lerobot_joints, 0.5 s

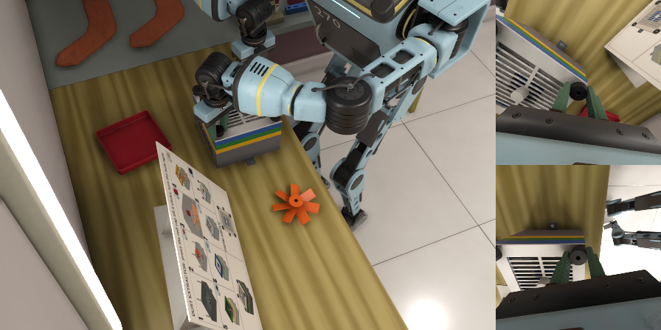R joints 113 36 -93 135 86 -89 -164, 326 -114 146, 0 0 -100, -99 11 0, 30. L joints 115 7 -94 76 91 -86 164, 532 -13 146, 0 -1 -100, 100 9 0, 30. Torso joints 422. Base. Camera 1068 720 1240, -39 -44 -81, -76 65 0
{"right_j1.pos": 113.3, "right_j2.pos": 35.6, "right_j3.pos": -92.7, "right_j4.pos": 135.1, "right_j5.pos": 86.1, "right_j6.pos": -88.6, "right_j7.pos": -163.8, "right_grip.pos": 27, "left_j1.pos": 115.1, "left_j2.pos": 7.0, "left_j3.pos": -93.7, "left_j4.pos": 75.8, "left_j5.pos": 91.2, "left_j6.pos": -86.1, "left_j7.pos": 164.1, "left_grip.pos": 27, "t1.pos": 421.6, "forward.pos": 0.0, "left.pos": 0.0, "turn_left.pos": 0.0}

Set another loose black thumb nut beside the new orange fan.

{"right_j1.pos": 115.6, "right_j2.pos": 36.3, "right_j3.pos": -90.5, "right_j4.pos": 135.0, "right_j5.pos": 90.2, "right_j6.pos": -89.7, "right_j7.pos": -152.5, "right_grip.pos": 0, "left_j1.pos": 116.1, "left_j2.pos": 7.6, "left_j3.pos": -92.2, "left_j4.pos": 76.6, "left_j5.pos": 91.9, "left_j6.pos": -87.7, "left_j7.pos": 146.1, "left_grip.pos": 0, "t1.pos": 423.5, "forward.pos": -0.1, "left.pos": 0.2, "turn_left.pos": 0.0}
